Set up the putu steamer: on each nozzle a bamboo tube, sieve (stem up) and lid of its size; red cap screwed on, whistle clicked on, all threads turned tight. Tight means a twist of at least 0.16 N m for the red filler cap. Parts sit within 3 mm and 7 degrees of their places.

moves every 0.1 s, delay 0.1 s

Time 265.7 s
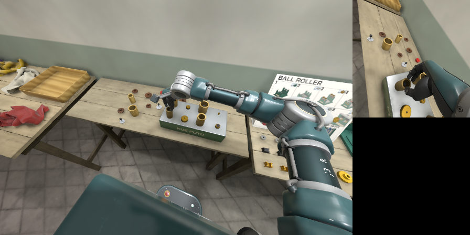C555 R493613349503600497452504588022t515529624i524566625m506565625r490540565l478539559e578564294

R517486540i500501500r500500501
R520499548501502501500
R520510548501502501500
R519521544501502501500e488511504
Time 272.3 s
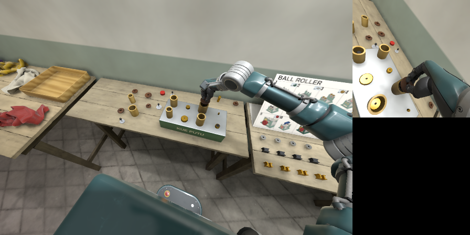C555 R538609355500600500472500596005t515536624i524554625m506557625r490543556l478542551e604562273

R499511499
R499508499t500505499i500498500m500497499
R499506500t500502500i500499500m500499500
R498505500t500499500i500501500m500501500
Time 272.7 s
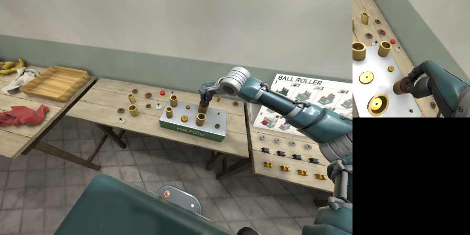C555 R538613355500600500472500596005t515536624i524554626m506558625r490543556l478542551e603565273

Rt500499500m500501500
Rt500498500i500502500m500502500
R499500499t500498500i500503500m500503500
Rt500495500i500508500m500506500r500499501l500499501
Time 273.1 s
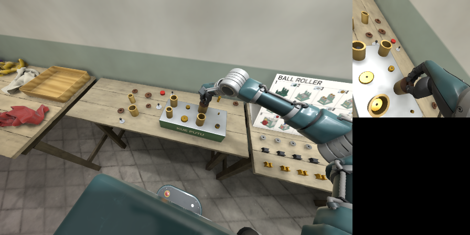C555 R538614355500600500472500596010t514534624i524556626m506560625r490543556l478542551e603565273

Rt500494500i500510500m500506500r500497503
Rr500498506l501498505
Rt501497500l500499503
R499497500l500499503
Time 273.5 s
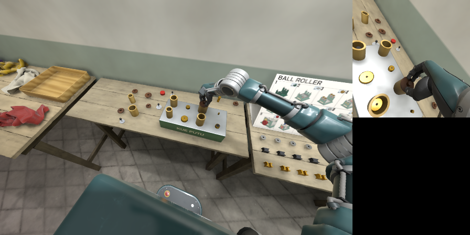C555 R538614355500600500472500596023t514528624i524566626m506566625r490540560l479540554e603565273

R501487501500501499500r500500502l500499504
R507478503m501501500r500500502
R522487510501501500500r500500502l501500503
R539505517502502500500r500500502
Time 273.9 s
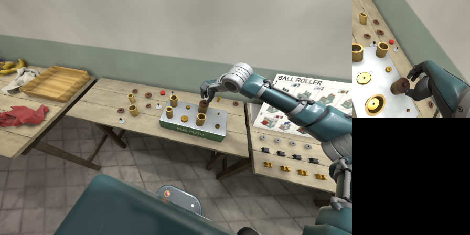C555 R540609356500600500472500596024t515527624i524566626m506567625r490540563l478539558e604563273

R548520520502503500500r500500502e508507488
R547525520502502499500l500500501e505509491
R545527520502502499500e502510495
R543528519502503499500
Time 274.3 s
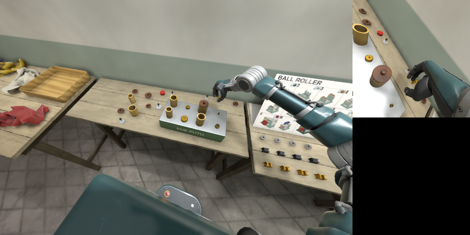C555 R559617364501600503475498597025t515527624i524566626m507567625r490540565l479539559e606565269

R544529519502503499500
R544529519502503499500
R543529519503503499500
R543529519
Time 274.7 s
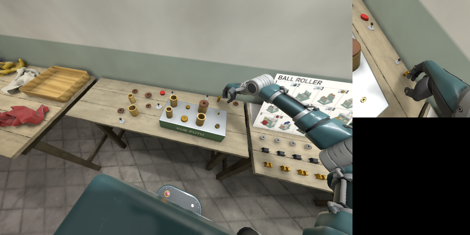C555 R580630373502600505480495598025t515527624i524566626m507567625r490540566l479539560e605572269

R544528519502502499500
R543525519502503499500
R537519516
R528512512502501499500
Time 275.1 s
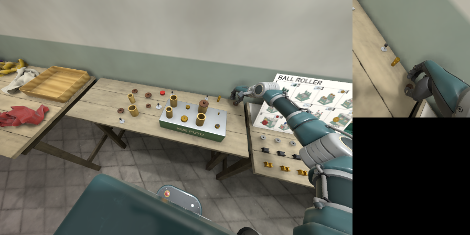C555 R598641381502600507483493598025t515527624i524566626m507567625r490540566l479539560e598578274

R515506506
hold
hold
hold
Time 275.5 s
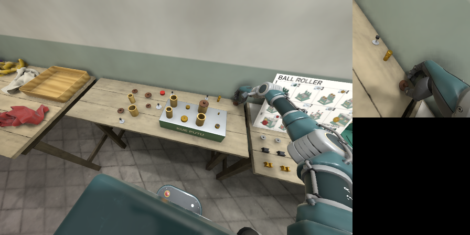C555 R603643383503600508483492598025t515527624i524566626m507567625r490540566l479539560e595579276

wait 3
R498498499
hold
R498498498
hold
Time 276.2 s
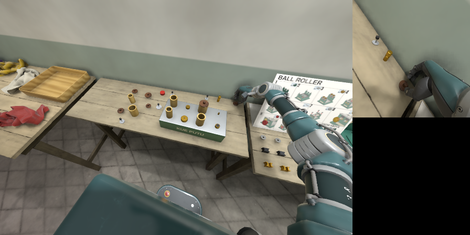C555 R603642383503600508483492598025t515527624i524566626m507567625r490540566l479539560e596579276

hold
hold
R498505500
R498510501t500503500i500496500m500497500
R498512500t500505500i500494500m500495500
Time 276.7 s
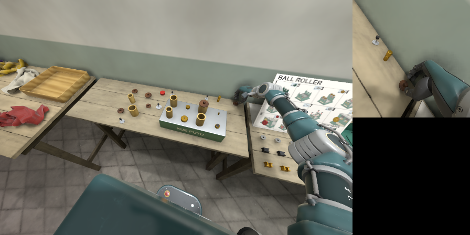C555 R603644383503600508483492598025t515527624i524566626m507567625r490540566l479539560e594580277

R498509499t500505500i500494500
R499506498t500505500i500494500m500495500
R499503499t500504500i500494500m500495500
R499501499t500504500i500494500m500495500
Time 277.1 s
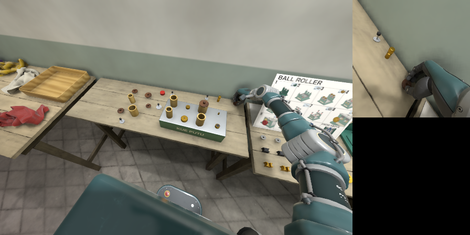C555 R603647383503600508483492598014t515533624i524560626m507562625r490540566l479539560e593581277

Rt500505500i500493500m500495500
Rt500501499i499496499m500499499
Rt500506498m499498498l500500499
R498497499t501510496i498497497m499496497r500500497l500500497
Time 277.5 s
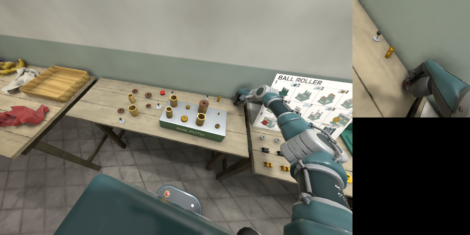C555 R603648383503600508483492598007t515534625i524554626m507558625r490540566l479539560e593582278

R496485498l501500497
R492471497500499499500t501508498i499497499m500497499r500500497e513484495
R481460493500497499500r500500497l501501498e519478490
R469457488500496500500i499496499m500496499l501500498e521478487
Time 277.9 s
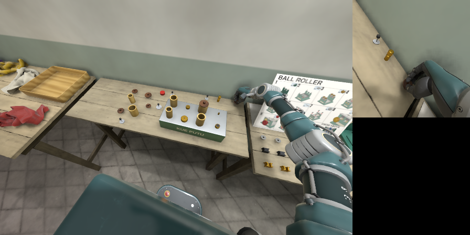C555 R601641383504600508482493598006t515536624i524555625m506558625r490540562l479539557e598576275

R460459485500496500500i499495498r500500497l500500498
R456463484499496500500t500509497m500495498r500500497l500500498
R453467484499496500500t501510497i499495498m500495498l500500498
R451470483499496501500r500501498l500501498
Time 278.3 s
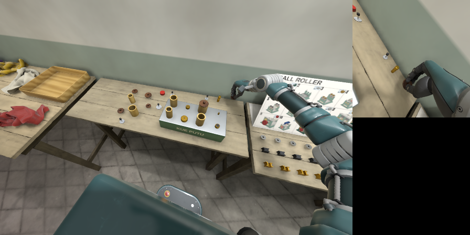C555 R585625377504600508476493597005t515536624i524554625m506558625r491540559l479540554e605568270

R449472483500495500500l500501498
R449474482500495500500r499501498e501488502
R448477482500495500500e499488504
R448479482499495500500
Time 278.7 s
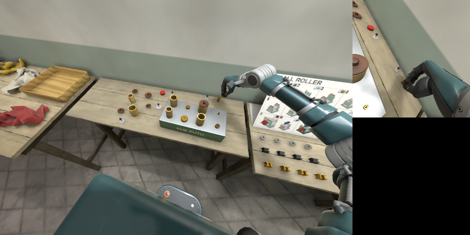C555 R567615372503600509471493595005t515536624i524554625m506558625r490541557l479541552e606565269

R446481482499495500500r500502499l500501499
R446483481500495501500
R445485481500495501500
R445486481500495500500
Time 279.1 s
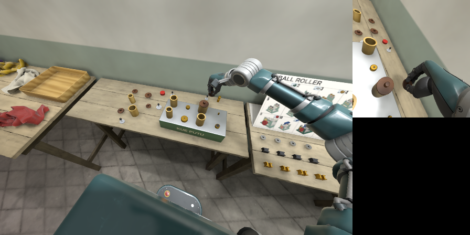C555 R543606363502600509464493593005t515536624i524554625m506558625r490543556l478542551e603561274

R444489481499495500500e484492519
R444492481499496500500
R444495481500496500500
R444498480500496500500
